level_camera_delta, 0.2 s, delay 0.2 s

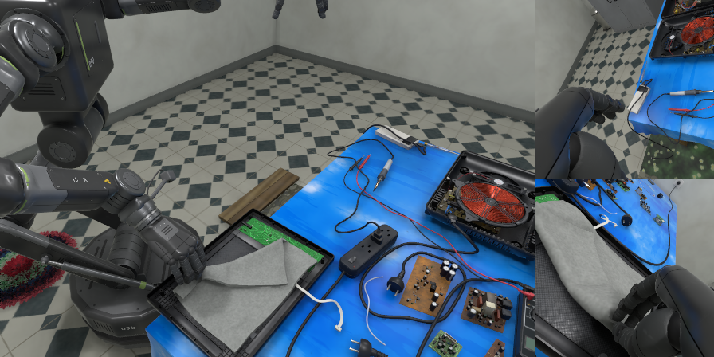R -161 616 451, 18 98 -11, 84 -21 -51, 0, tips 16 44 122, 21 58 125, 4 55 124, -13 52 122, -28 54 109. L 78 220 923, -1 100 0, -99 -1 -10, 96, tips 15 12 123, 21 -106 124, 4 -106 125, -13 -107 122, -28 -104 102. Camera 667, 0 63 78, 100 0 0

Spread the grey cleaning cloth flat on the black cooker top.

R497501503499500500516t499485502i500508500m500512501r500510500l500510500 L500500500
